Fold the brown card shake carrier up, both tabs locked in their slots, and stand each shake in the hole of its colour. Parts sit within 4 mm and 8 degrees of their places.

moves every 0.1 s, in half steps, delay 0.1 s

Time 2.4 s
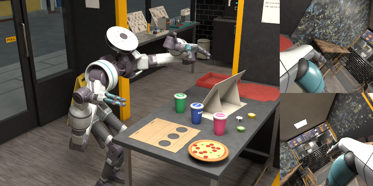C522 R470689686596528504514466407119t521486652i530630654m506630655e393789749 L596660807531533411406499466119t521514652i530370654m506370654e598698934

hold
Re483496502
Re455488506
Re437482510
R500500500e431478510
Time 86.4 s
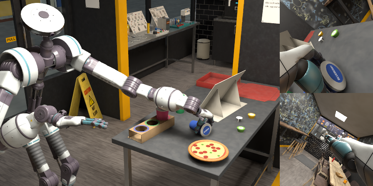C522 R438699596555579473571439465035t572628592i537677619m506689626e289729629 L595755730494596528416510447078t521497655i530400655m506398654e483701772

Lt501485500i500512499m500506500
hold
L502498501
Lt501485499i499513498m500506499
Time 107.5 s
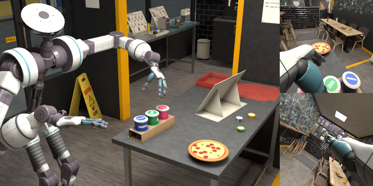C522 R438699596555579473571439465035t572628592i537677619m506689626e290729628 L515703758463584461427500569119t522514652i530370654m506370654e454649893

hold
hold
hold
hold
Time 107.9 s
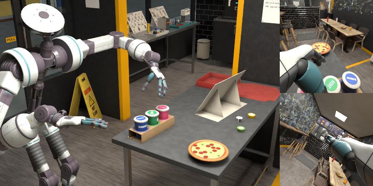C522 R438699596555579473571439465035t572628592i537677619m506689626e290729628 L515703758463584461427500569119t522514652i530370654m506370654e454649893

hold
hold
hold
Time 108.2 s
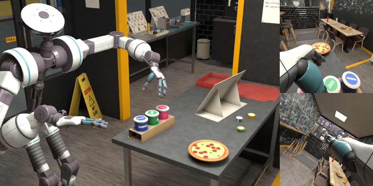C522 R438699596555579473571439465035t572628592i537677619m506689626e290729628 L515703758463584461427500569119t522514652i530370654m506370654e454649893

hold
hold
hold
hold
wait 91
done
